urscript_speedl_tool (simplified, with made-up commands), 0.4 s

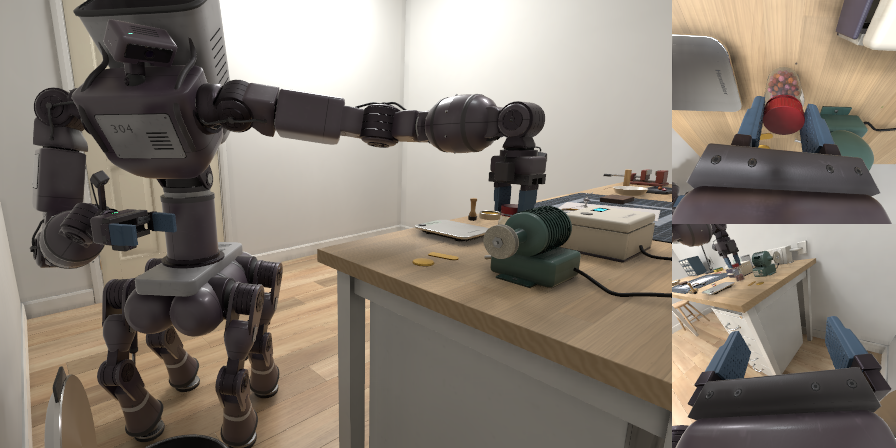R -365 182 777, 94 0 -33, -33 1 -94, 94. L 365 157 827, 0 100 -1, 49 -1 -87, 45. Camera 1005, 0 22 98, 100 1 0

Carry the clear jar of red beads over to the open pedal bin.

right: speedl(in_tool([0.000, 0.000, 0.000, 0.00, 0.00, 0.00]), a=5)
right: rq_move(0)
left: speedl(in_tool([0.000, 0.000, -0.019, -0.01, 0.00, 0.00]), a=5)
left: rq_move(162)
